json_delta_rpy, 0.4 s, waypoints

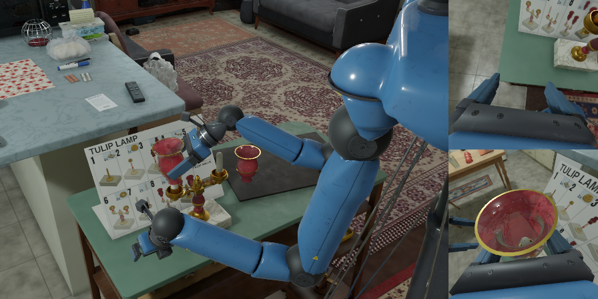R 625 123 992, 55 56 -62, 72 -70 0, 81. L 533 327 879, 51 -27 -82, -45 -89 2, 94. Base. Camera -124 999 1783, 46 -71 -54, -84 -55 0

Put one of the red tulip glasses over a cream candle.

{"right": {"position": {"x": 1.7, "y": 1.1, "z": -30.7}, "rotation": {"roll": -2.6, "pitch": 2.3, "yaw": 0.0}, "grip": 0.81}, "left": {"position": {"x": -0.1, "y": 0.1, "z": 0.0}}}
